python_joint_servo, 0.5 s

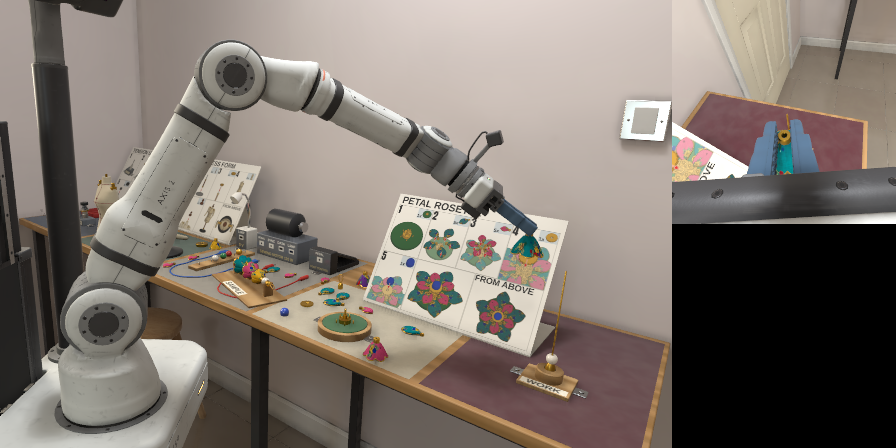R joints -20 23 89 -64 36 -97, 751 122 290, 79 -28 -54, -34 -94 -1, 12. Torso joints 352. Base. Camera 385 -696 475, 3 97 -23, 100 -2 5
arm.servo_j([-0.343, 0.395, 1.562, -1.115, 0.626, -1.689])
arm.gripper.move(0.012)
torso.move(0.352)
base.move(0.000, 0.000, 0.000)

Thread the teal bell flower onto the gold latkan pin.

arm.servo_j([-0.305, 0.457, 1.472, -1.071, 0.607, -1.760])
arm.gripper.move(0.008)
